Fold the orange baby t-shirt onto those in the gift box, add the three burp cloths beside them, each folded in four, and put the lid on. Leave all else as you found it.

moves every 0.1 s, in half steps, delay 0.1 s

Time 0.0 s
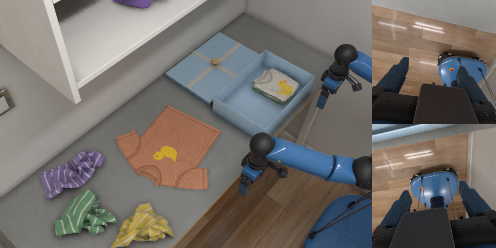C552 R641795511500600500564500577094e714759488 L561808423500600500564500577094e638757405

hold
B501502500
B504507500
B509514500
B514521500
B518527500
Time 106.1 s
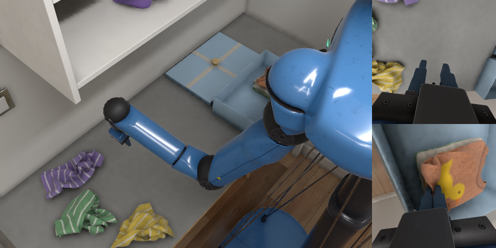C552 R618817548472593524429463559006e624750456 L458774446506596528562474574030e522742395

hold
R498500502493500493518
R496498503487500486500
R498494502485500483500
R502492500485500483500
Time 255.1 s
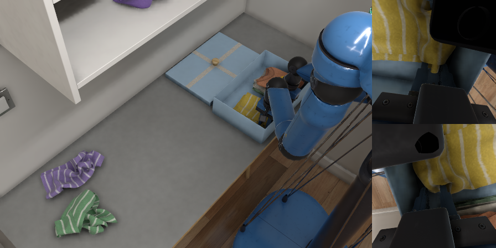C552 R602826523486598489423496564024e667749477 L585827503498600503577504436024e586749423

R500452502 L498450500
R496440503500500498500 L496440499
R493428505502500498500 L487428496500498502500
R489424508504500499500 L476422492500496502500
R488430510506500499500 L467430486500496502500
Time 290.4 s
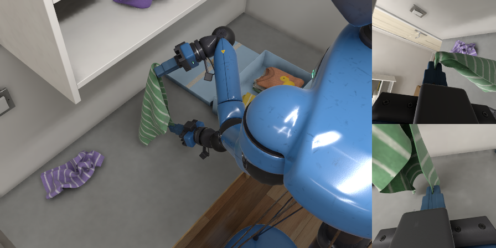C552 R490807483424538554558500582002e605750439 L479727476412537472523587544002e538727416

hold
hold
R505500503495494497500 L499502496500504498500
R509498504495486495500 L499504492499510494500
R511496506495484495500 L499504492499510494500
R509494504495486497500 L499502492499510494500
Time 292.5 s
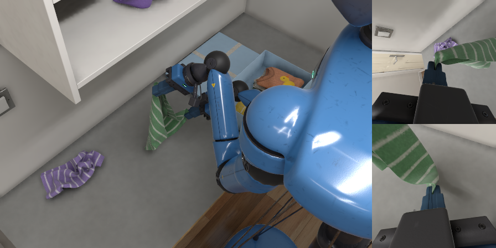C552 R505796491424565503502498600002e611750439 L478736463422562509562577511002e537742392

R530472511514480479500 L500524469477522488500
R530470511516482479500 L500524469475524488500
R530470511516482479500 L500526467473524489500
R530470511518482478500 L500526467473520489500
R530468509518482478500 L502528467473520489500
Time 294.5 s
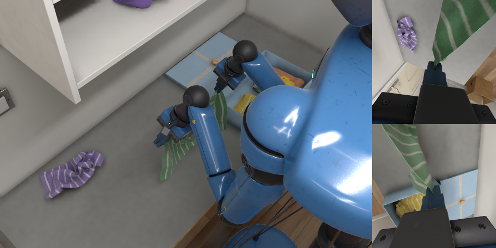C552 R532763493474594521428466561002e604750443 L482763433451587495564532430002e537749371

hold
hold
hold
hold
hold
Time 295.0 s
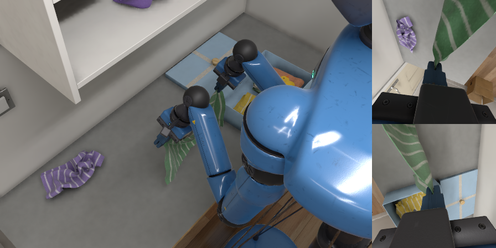C552 R532763493474594521428466561002e604750443 L482763433451587495564532430002e537749370

hold
hold
hold
hold
hold
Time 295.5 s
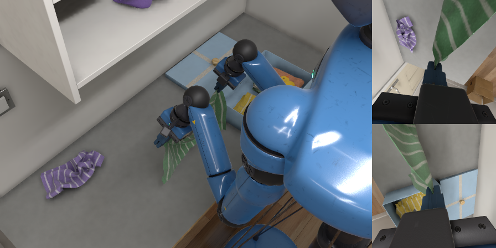C552 R532763493474594521428466561002e604750443 L482763433451587495564532430002e537749370

hold
hold
hold
hold
hold
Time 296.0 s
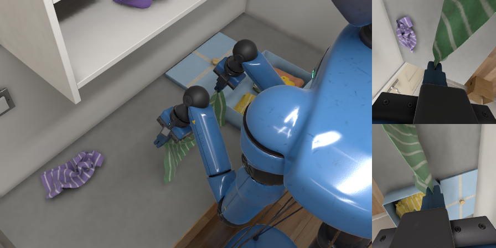C552 R532763493474594521428466561002e604750443 L482763433451587495564532430002e537749370

hold
hold
hold
hold
hold
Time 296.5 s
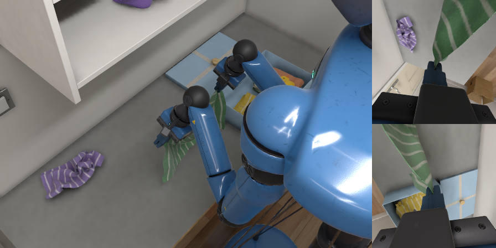C552 R532763493474594521428466561002e604750443 L482763433451587495564532430002e537749370

hold
hold
hold
hold
hold
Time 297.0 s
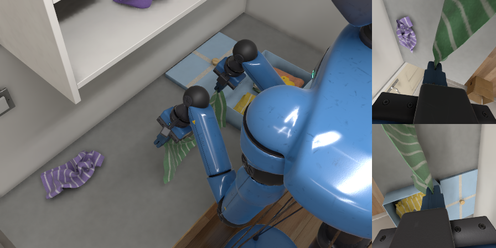C552 R532763493474594521428466561002e604750443 L482763433451587495564532430002e537749370

hold
hold
hold
hold
hold
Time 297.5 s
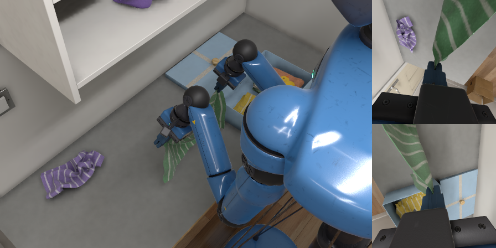C552 R532763493474594521428466561002e604750443 L482763433451587495564532430002e537749370

hold
R502500500 L500500498500502500500
R502500502 L498500498
R503500504 L497500496
R503500504502500500500 L497500496
R505498503 L497498496
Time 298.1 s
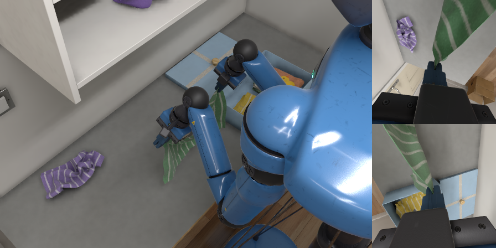C552 R533763494474594522428466560002e604750443 L481763432451587495564532430002e537749370

R505498503 L497498496
L497500496
R502500502 L497500496
R505500503 L497500496
R505500503 L497500496
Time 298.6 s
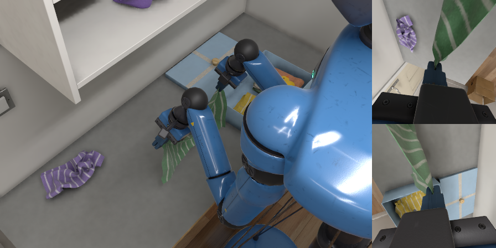C552 R534763495474594522428466560002e605750443 L480763431451587495564532430002e537749369

R503500504 L497500496
R503500504 L497498496
R503498504 L497498496
R502498502 L497500496
R503500504 L497500496
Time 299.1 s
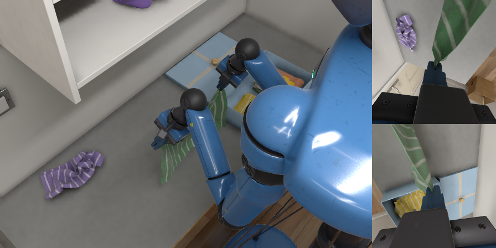C552 R534763496474594522428466560002e605750443 L480763430451587495564532430002e537749369

R505500503 L497500496
L497500496
hold
hold
R500500500
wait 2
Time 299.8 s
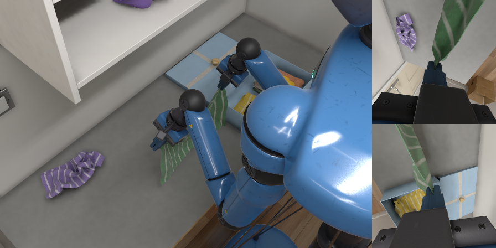C552 R535763496474594522428466560002e605750443 L479763430451587495564532430002e537749368

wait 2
R499502504 L496502503498500500500
R494504509500500498500 L491506506
R490506514497500496500 L487510506498498498500
R489510516 L485514509497498496500
R487514517497500496500 L484518511497498496500
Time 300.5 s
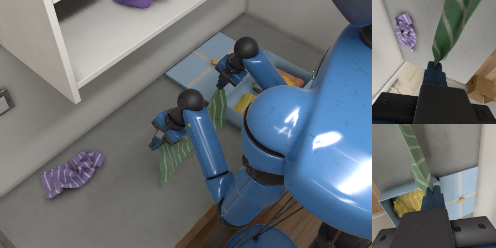C552 R533764498475595521428468561002e603749445 L477765431452587493564530430002e536749371

R486516515497500496500 L482520511497498496500
R486518515497498496500 L484520511497498496500
R486520513495498495500 L486520511495498495500
R488518510495500495500 L488520510
R490518510497500496500 L489518508497498496500
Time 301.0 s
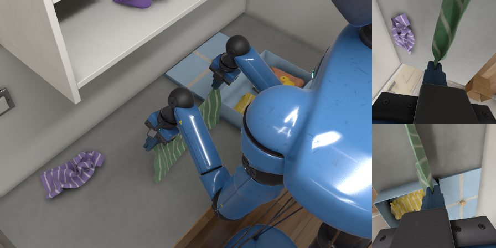C552 R529769502479596517426473561002e598748449 L472771434456589489567525430002e533747375

R493516507497500496500 L491516506497498496500
R495512505 L495512505
hold
hold
hold
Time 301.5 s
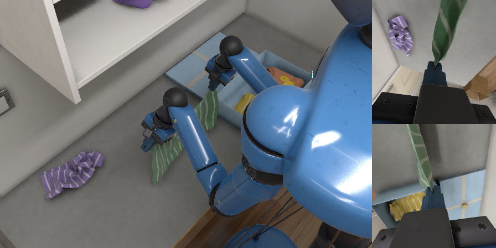C552 R528773504481597516426475562002e597748450 L471774435457590488568523430002e532747376

L500500500500500498500
hold
hold
R502510498498500498500 L502508498498498498500
R503518495497500496500 L505516495497498496500
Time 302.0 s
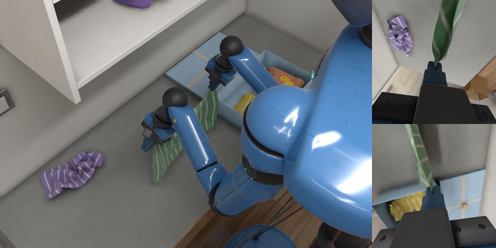C552 R528773504481597516426476562002e597748450 L471774435458590487568522430002e532747377

R508522490495500495500 L509522494497498494500
R512526488495500495500 L512526490497498494500
R519526482497500496500 L519526482497498496500
R526526477497500496500 L527526479497498496500
R530524474497500496500 L530524476497498496500
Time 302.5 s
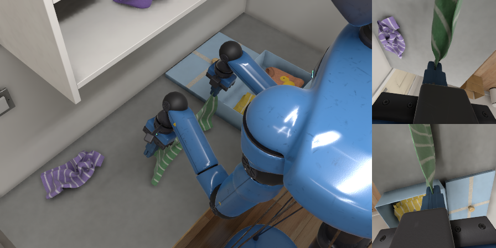C552 R531780500485598512425481563002e601749447 L474781432462591484571517431002e534748373

R530522476497500496500 L530524474497498496500
R530524476497500496500 L530526474
R528526477497500496500 L528526477497498496500
R526524477497500496500 L528524477497498496500
R528524477497500496500 L528524477497498496500
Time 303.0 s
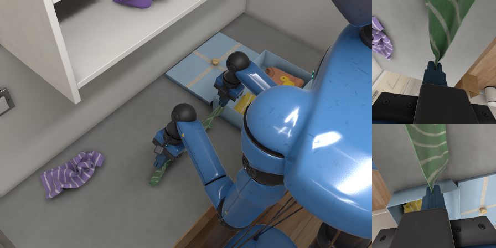C552 R539787494488599510424485564002e608750441 L482788426465592481572514432002e538749366

R528526477497500496500 L526524477497498496500
R528524477497500496500 L528524475497498496500
R528524477497500496500 L528524477497500496500
R528526475495500497500 L528526477497500496500
R526526477 L528526477497498496500
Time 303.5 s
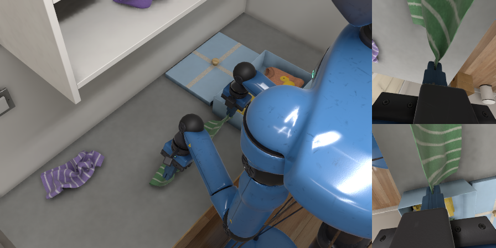C552 R547794487492599507424489564002e615750435 L490795419468592479573510433002e542750359

R526526477497500496500 L526526477497498496500
R526526477497500496500 L526526477497498496500
R526526477497500496500 L526526477497498496500
R528528477497500496500 L526526477497498496500
R527526479497500496500 L527526479497498496500
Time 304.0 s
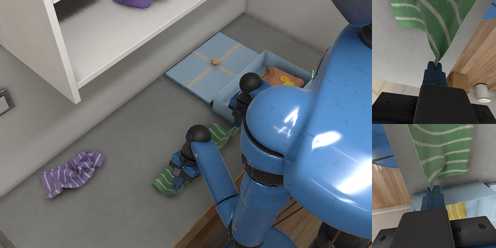C552 R554801481495600505424493564002e622749430 L497802413471593476575506434002e544750353

R525524479497500496500 L525526481
R521522482497500496500 L521522484498500498500
R518518487 L517518485497498496500
R512512490498500498500 L512514488
R507508493 L507506495
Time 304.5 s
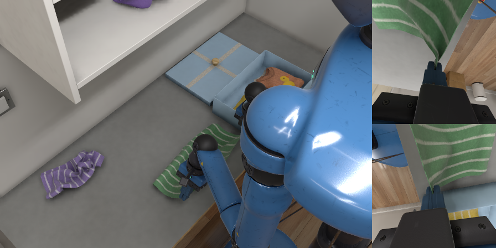C552 R560807476497600503424496564002e627749427 L503808408474593473576503435002e546750349

hold
L500500500
hold
hold
R504498497 L504500497
R507500495 L507500495
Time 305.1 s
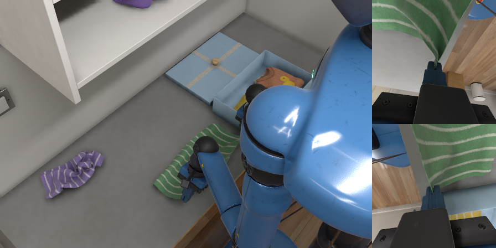C552 R561808476498600502424497564002e627749427 L504809408474593473576503435002e546750348

R511502492 L510502490
R514500489500498500500 L514504487
R518500487 L516502485
R520500486 L517500485500500502500
R517500485 L517500485
